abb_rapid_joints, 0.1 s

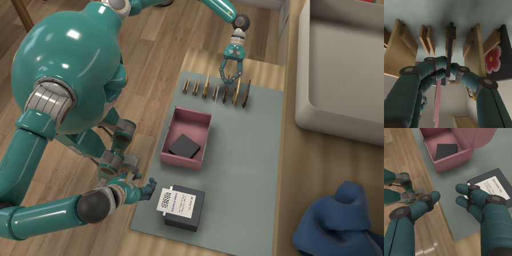R joints 1 77 44 117 120 -84 45, 374 -349 986, 23 64 -73, 94 -34 0, 24, tips 0 -21 145, 12 20 147, -12 20 147. L joints 89 77 -71 84 -44 62 14, 559 208 887, 1 -70 -71, 100 1 0, 1, tips 0 10 145, 12 -8 146, -12 -9 147. Torso joints 406. Base. Camera 538 -650 1828, -7 53 -85, 97 23 7
T_ROB_R: MoveAbsJ [0.9,77.3,44.3,116.8,120.3,-84.3,44.6], vmax, fine, tool0;
T_ROB_R: g_MoveTo 24.1;
T_ROB_R: Set_thumb [0.0,-21.2,145.5];
T_ROB_R: Set_index [11.5,20.0,146.7];
T_ROB_R: Set_middle [-11.5,20.0,146.7];
T_ROB_L: MoveAbsJ [89.3,76.6,-70.9,84.3,-43.8,62.2,13.9], vmax, fine, tool0;
T_ROB_L: g_MoveTo 1.4;
T_ROB_L: Set_thumb [0.0,9.9,145.3];
T_ROB_L: Set_index [11.5,-8.4,146.4];
T_ROB_L: Set_middle [-11.5,-8.7,146.8];
Set_torso [405.8];
Set_base [0.0,0.0,0.0];

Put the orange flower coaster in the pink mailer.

T_ROB_R: g_MoveTo 24.3;
T_ROB_R: Set_thumb [0.0,-21.6,145.8];
T_ROB_R: Set_index [11.5,19.5,147.0];
T_ROB_R: Set_middle [-11.5,19.5,147.0];
T_ROB_L: MoveAbsJ [90.7,77.4,-70.3,84.8,-43.7,63.5,15.4], vmax, fine, tool0;
T_ROB_L: g_MoveTo 0.0;
T_ROB_L: Set_thumb [0.0,0.5,140.5];
T_ROB_L: Set_index [11.5,-1.3,143.6];
T_ROB_L: Set_middle [-11.5,-1.5,143.7];
Set_base [-0.1,-0.1,0.0];
